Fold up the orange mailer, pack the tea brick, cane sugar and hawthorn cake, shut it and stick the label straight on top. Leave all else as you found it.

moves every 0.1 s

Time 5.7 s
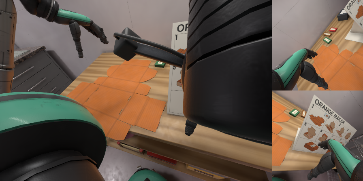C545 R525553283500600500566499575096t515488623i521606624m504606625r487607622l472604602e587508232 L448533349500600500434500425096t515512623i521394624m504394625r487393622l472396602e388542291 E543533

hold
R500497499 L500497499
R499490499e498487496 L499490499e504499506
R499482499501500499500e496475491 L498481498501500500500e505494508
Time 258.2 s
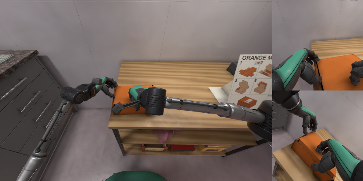C547 R497599323493599514468484594043t515517625i522574624m505575624r487577622l473579609e593563282 L470600345559578523515517403053t505491624i521424625m504423625r487423622l473421609e416599237 E500539

R505503494500501498500 L484482499503510509500t497497499
R504496494502501499500i498497501 L480485498503512511500t499494500
R501484495505500501500i499502501m499499501 L483494496502513511500t509494501
R500487497i500504500m500503500 L485495496502512511500t512495501
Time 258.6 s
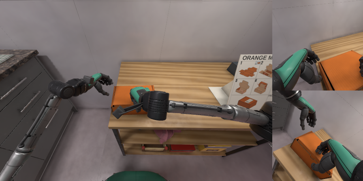C547 R499596320494598518469480593041t515517625i521573625m504572625r487577622l473579609e595563281 L463595343551584519498523403049t505487624i521424625m504423625r487423622l473421609e406593240 E500539

Rm500504500 L486495496503511511500
L486496496503511510500t505498500
Ri500501500 L486496496503510509500
L491497497502507506500
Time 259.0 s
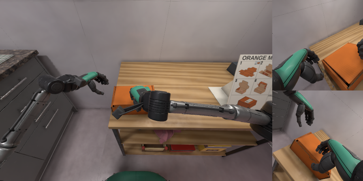C547 R499595320494598519469480593044t515517625i521576625m504576625r487577622l473579609e595562281 L457593342541590516480526405045t514484624i521424625m504423625r487423622l473421609e398587241 E500539

hold
hold
hold
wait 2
R500499499
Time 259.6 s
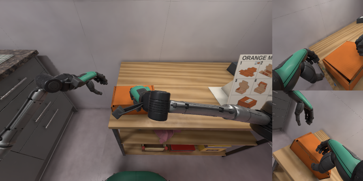C547 R499595320494598519469480593044t515517625i521576625m504576625r487577622l473579609e595562281 L456592341539591515475526407045t515484624i521424625m504423625r487423622l473421609e397587241 E500539

hold
hold
hold
R496507501498499499500
R493513503495497499500e494500504
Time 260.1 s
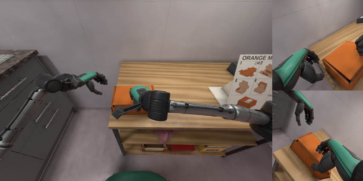C547 R498596320494598518468481593044t515517625i521576625m504576625r487577622l473579609e594563281 L456592341539591515476526407045t515484624i521424625m504423625r487423622l473421609e397587241 E500539

R494515502494498499500e495500503
R498513501496499499500
R500513500497500499500
R500513500497500499500
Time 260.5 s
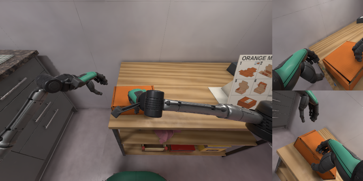C546 R497602321496599511466488593044t515517625i521576625m504576625r487577622l473579609e593564282 L456593342539591515476526407045t515484624i521424625m504423625r487423622l473421609e397587241 E500539

R500508500498500499500
R500502500
R500493499501500500500
R501483497504500501500m500501500
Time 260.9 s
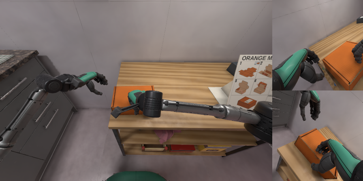C546 R496603320496599510466489593044t515517625i521576625m504576625r487577622l473579609e592564282 L456593341539591515476526407045t515484624i521424625m504423625r487423622l473421609e397587241 E500539

R501476495508500503500
R501476494511500504500
R500485496507500503500
Rm500499500
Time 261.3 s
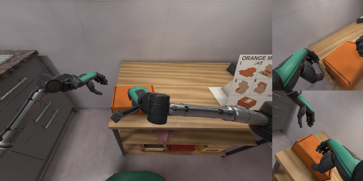C546 R497594319492597522467477591045t515517625i521576625m504577625r487577622l473579609e594563281 L456593342539591515476526407045t515484624i521424625m504423625r487423622l473421609e397587241 E500539

hold
R500501500500500500500
hold
hold
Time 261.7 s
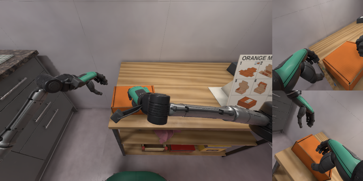C546 R496594319492597522467476591044t515517625i521576625m504576625r487577622l473579609e594563281 L456593341539591515476526407045t515484624i521424625m504423625r487423622l473421609e397587241 E500539

hold
Re498511495
Re495526487
R500499500e491534482
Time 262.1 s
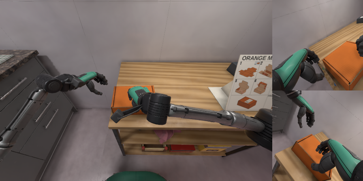C546 R497594319492597522467477591044t515517625i521576625m504576625r487577622l473579609e593568278 L456593341539591515476526407045t515484624i521424625m504423625r487423622l473421609e397587241 E500539

R500499500501500500500e489535480
Re487534479
R500500500e484534477
Re481532476
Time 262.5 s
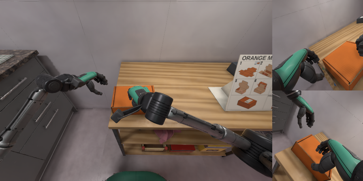C546 R497594319492597522467476591044t515517625i521576625m504576625r487577622l473579609e588583269 L456593341539591515476526407045t515484624i521424625m504423625r487423622l473421609e397587241 E500539

R500500500e478531474
Re476529473
Re473527472
R500500501e470524470
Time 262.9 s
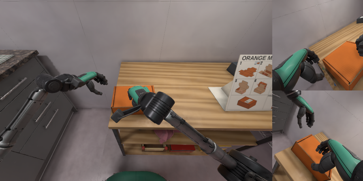C546 R497594319492597522467477591044t515517625i521576625m504576625r487577622l473579609e578595258 L456593341539591515476526407045t515484624i521424625m504423625r487423622l473421609e397587241 E500539

Re475518476
L500500500
hold
hold
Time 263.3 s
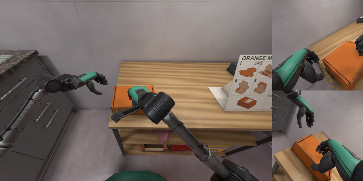C546 R497594319492597522467477591044t515517625i521576625m504576625r487577622l473579609e571600252 L456593342539591515476526407045t515484624i521424625m504423625r487423622l473421609e397587241 E500539

hold
R518497511502497503500t500502499m500499500r500499500l500499500
R536494522503494505500m500500501r500496500l500496500
R546493523503492506500t500506499i500498500m500499500
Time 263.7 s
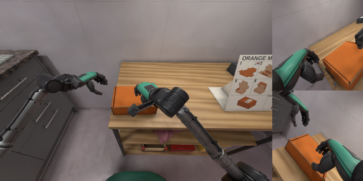C546 R506593325486596524463473589042t515519624i521576625m504576626r487575622l473576609e579598250 L456593342539591515476526407045t515484624i521424625m504423625r487423622l473421609e397587241 E500539

R548493520503492506500t500501500m500498500r500498500l500498500
R549493515504492505500i500499500m500499499r500499500l500499500
R550493509504492505500t500504500i500498500m500497500
R551494503503492506500t500499500i500501500m500500501
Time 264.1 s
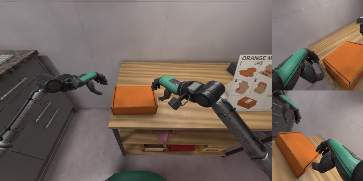C546 R527590331476593526454465582037t515522624i521574625m504573625r487573622l473575609e598590242 L456593342539591515476526407045t515484624i521424625m504423625r487423622l473421609e397587241 E500539

R551495497503493506500t500504500i500498500m500499500e536475466
R550495492503493506500t500499500m500499500e529475462
R548495487503492506500t500502500i500499500e522477460
R547495482503492505500t500506500i500497500m500497500e511485460
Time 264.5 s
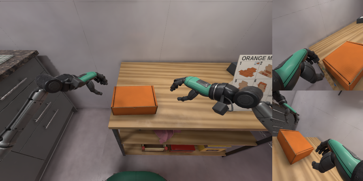C546 R548588327465589527449457574035t515523624i521573625m504572625r487573622l473575609e611580226 L456593342539591515476526407045t515484624i521424625m504423625r487423622l473421609e397587241 E500539

R546497478503492505500t500499500i500499500m500499500e498497462
R544498475503492505500
R543498472502492505500m500501500
R541499470502492506500m500501500
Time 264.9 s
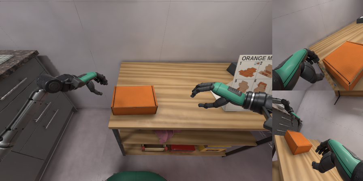C546 R567586316455585528445449566035t515522624i521572625m504572625r487573622l473575609e608580211 L456593342539591515476526407045t515484624i521424625m504423625r487423622l473421609e397587241 E500539

R540500468502492506500
R538500466502491505500
R534500467502491505500
R521501478
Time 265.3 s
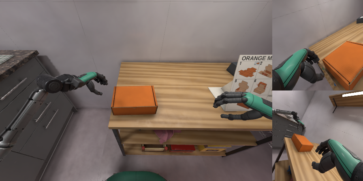C546 R582585303446580526442442557036t515522624i521572625m504572625r487573622l473575609e602583203 L456593342539591515476526407045t515484624i521424625m504423625r487423622l473421609e397587241 E500539

hold
hold
R498501500499499500500
hold
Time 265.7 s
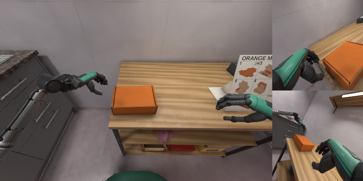C546 R583585302445580525442442557036t515522624i521572625m504572625r487573622l473575609e602583202 L456593342539591515476526407045t515484624i521424625m504423625r487423622l473421609e397587241 E500539

R500500499 B500498501
B499495501
B499491502
B498488503
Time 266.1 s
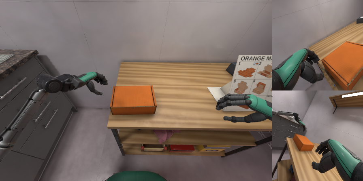C546 R583585302445580525441443557036t515522624i521572625m504572625r487573622l473575609e601583203 L456593342539591515476526407045t515484624i521424625m504423625r487423622l473421609e397587241 E500539

B497484504
B497480505
B497476506
B496473507
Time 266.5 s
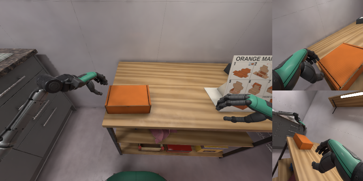C546 R583585302445580525441443557036t515522624i521572625m504572625r487573622l473575609e601583203 L456593342539591515476526407045t515484624i521424625m504423625r487423622l473421609e396587241 E500539

B495470508
B495467508
B495464509
B495461510
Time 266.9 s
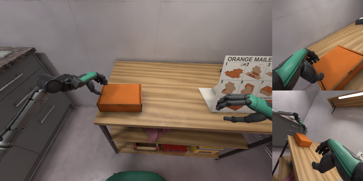C546 R583585302445580525441443557036t515522624i521572625m504572625r487573622l473575609e600583203 L456593342539591515476526407045t515484624i521424625m504423625r487423622l473421609e395587242 E500539

B494458510
B493455511
B493453512
B493451512
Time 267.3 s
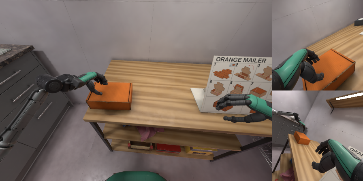C546 R583585302445580525442442557036t515522624i521572625m504572625r487573622l473575609e599583203 L456593342539591515476526407045t515484624i521424625m504423625r487423622l473421609e395587242 E500539

B493448513
B492446514
B492445514
B492444514
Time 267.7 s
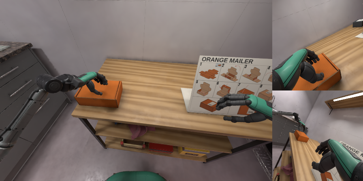C546 R583585302445580525442442557036t515522624i521572625m504572625r487573622l473575609e599583203 L456593342539591515476526407045t515484624i521424625m504423625r487423622l473421609e394587242 E500539

B492443514
B492442514
B492441514
B492441515
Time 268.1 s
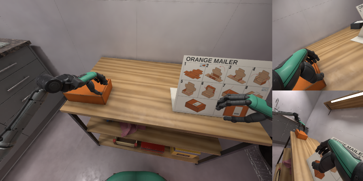C546 R583585302445580525442443557036t515522624i521572625m504572625r487573622l473575609e599583202 L456593342539591515476526407045t515484624i521424625m504423625r487423622l473421609e394587242 E500539

B491441515
B491440515
B492440515
B492441515
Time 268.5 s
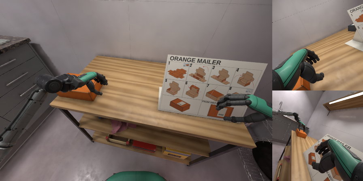C546 R583585302445580525442442557036t515522624i521572625m504572625r487573622l473575609e599583203 L456593342539591516476526407045t515484624i521424625m504423625r487423622l473421609e394587242 E500539

B492442514
B492443514
B492444514
B492446514
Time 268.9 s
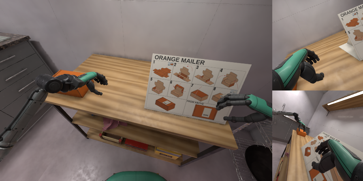C546 R583585302445580525442442557036t515522624i521572625m504572625r487573622l473575609e599583203 L456593342539591515476526407045t515484624i521424625m504423625r487423622l473421609e394587242 E500539

B492447513
B493449513
B493451512
B493453512
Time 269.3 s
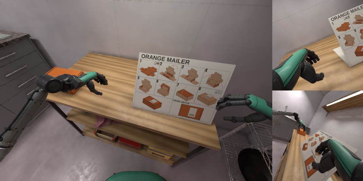C546 R583586302445580525442442557036t515522624i521572625m504572625r487573622l473575609e599583203 L456593342539591515476526407045t515484624i521424625m504423625r487423622l473421609e394587242 E500539

B494455511
B494458510
B494462509
B495465509
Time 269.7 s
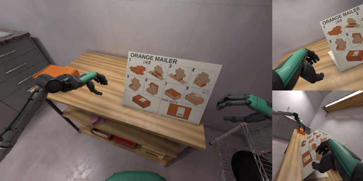C546 R583586302445580525442442557036t515522624i521572625m504572625r487573622l473575609e599583203 L456593342539591515475526407045t515484624i521424625m504423625r487423622l473421609e395587242 E500539

B496467509
B496470508
B496474506
B496477505
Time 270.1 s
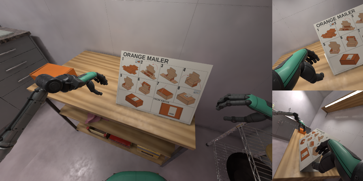C546 R583586302445580525442442557036t515522624i521572625m504572625r487573622l473575609e600583203 L456593342539591515475526407045t515484624i521424625m504423625r487423622l473421609e395587241 E500539

B497480505
B498484504
B498488503
B498492502
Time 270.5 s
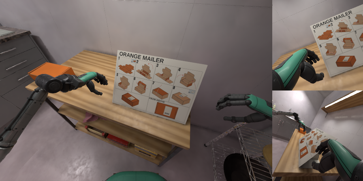C546 R583586302445580525442442557036t515522624i521572625m504572625r487573622l473575609e601583202 L456593342539591515476526407045t515484624i521424625m504423625r487423622l473421609e396587241 E500539

B499496501
hold
hold
hold
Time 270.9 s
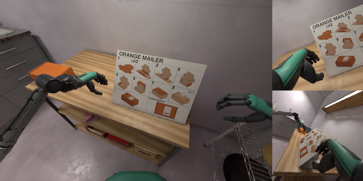C546 R583585302445580525442443557036t515522624i521572625m504572625r487573622l473575609e602583203 L456593342539591515476526407045t515484624i521424625m504423625r487423622l473421609e397587241 E500539

hold
hold
R511502518506502504500
R521505536511504508500
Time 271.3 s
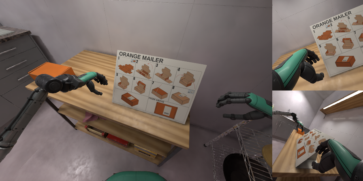C546 R586586308443576530445437555036t515522624i521572625m504572625r487573622l473575609e602585205 L456593342539591516476526407045t515484624i521424625m504423625r487423622l473421609e397587241 E500539

R522509545513505509500
R518511547513505509500
R512512548514505509500
R507514548514506509500
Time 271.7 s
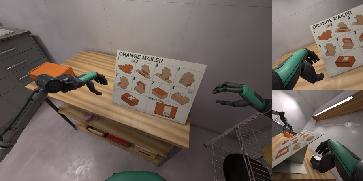C546 R592590325436562545457422546036t515522624i521572625m504572625r487573622l473575609e599591222 L456593342539591515476526407045t515484624i521424625m504423625r487423622l473421609e397587241 E500539

R501516547514506509500
R495518547514506508500e481510541
R488520546514506508500
R484520544513506509500
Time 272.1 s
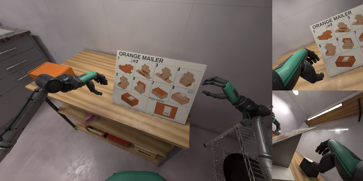C546 R589598348433540563473408529036t515522624i521572625m504572625r487573622l473575609e591595240 L456593342539591515476526407045t515484624i521424625m504423625r487423622l473421609e397587241 E500539

R478520542512505508500
R474519540511504507500
R476514532506503504500
R481509523
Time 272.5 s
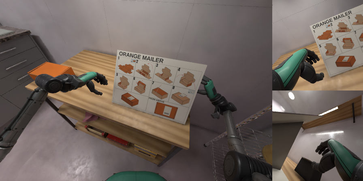C547 R578604364433526570483403519036t515522624i521572625m504572625r487573622l473575609e581594257 L456593342539591515476526407045t515484624i521424625m504423625r487423622l473421609e397587241 E500539

R486506516
R489504512
R494503507
R498501503
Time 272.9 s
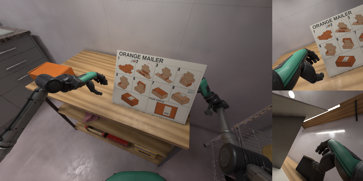C546 R574606368433526570482403519036t515522624i521572625m504572625r487573622l473575609e579592263 L456593342539591515476526407045t515484624i521424625m504423625r487423622l473421609e397587241 E500539

hold
hold
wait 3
R501499499
hold
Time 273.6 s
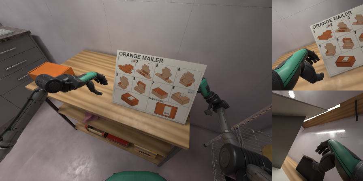C546 R575606368433526570482404519036t515522624i521572625m504572625r487573622l473575609e579592262 L456593342539591515476526407045t515484624i521424625m504423625r487423622l473421609e397587241 E500539

hold
hold
R494501507t500504500i500496500m500495500r500495500l500495500
R489501513
R486501516501500500500m500495500r500495500l500495500
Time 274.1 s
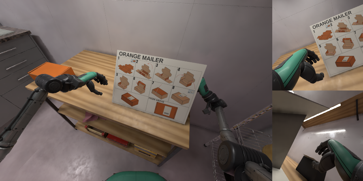C546 R572606371433526570482403519030t515524624i521569625m504569625r487570622l473571609e578591265 L456593342539591515476526407045t515484624i521424625m504423625r487423622l473421609e397587241 E500539

R486501516t500503500i500496500m500495500r500495500l500495500
R485501515t500503500i500496500m500495500r500495500l500495500
R487501514i500496500m500495500r500495500l500495500
R492501509t500503500i500496500m500495500r500495500l500495500
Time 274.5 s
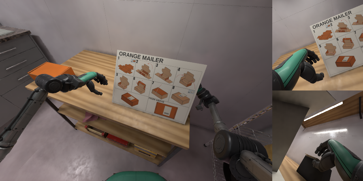C546 R567607377433525570482403518023t515527624i521565625m504564625r487565622l473566609e576587272 L456593342539591515476526407045t515484624i521424625m504423625r487423622l473421609e397587241 E500539

Rt500503500i500496500m500495500r500495500l500495500
Rt500503500i500496500m500495500r500495500l500495500
Rt499504500i500496500m500495500r500494500l500495500
Ri500496500m500495500r500494500l500495500
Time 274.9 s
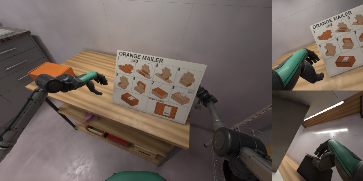C546 R566607378433526570482403518013t515531624i521560625m504557625r487558622l473559609e576586273 L456593342539591515476526407045t515484624i521424625m504423625r487423622l473421609e397587241 E500539

Rt500504500i500496500m500495500r500494500l500495500
Rt500504500i500496500m500495499r500495500l500495500
Rt500504500i500496500
Rt500504500i500495500m500498500
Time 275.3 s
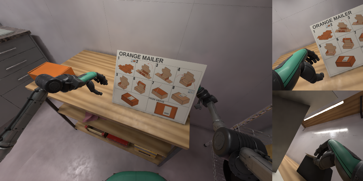C546 R566607378433526570482403518003t515535624i521555625m504552625r487551622l473554609e576586273 L456593342539591515476526407045t515484624i521424625m504423625r487423622l473421609e397587241 E500539

Rt500504500i500495500
Rt500504500m500501500
Rt500505500
Rt500505500i500499500
